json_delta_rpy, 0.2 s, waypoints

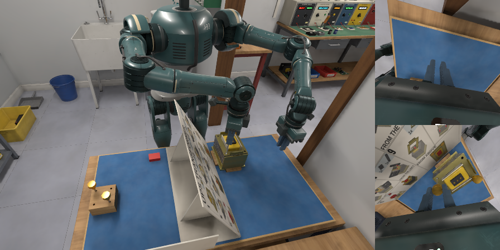R 485 -11 188, -1 1 -100, -76 65 2, 24. L 541 226 104, 0 0 -100, 97 -23 0, 13. Base. Camera 869 -382 693, -67 34 -66, 42 91 4

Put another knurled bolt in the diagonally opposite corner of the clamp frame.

{"right": {"position": {"x": -0.2, "y": 0.2, "z": -3.1}, "rotation": {"roll": -0.4, "pitch": -0.6, "yaw": -0.5}, "grip": 0.11}, "left": {"position": {"x": 0.1, "y": -0.4, "z": -0.1}, "rotation": {"roll": 0.3, "pitch": 0.9, "yaw": 0.0}}}
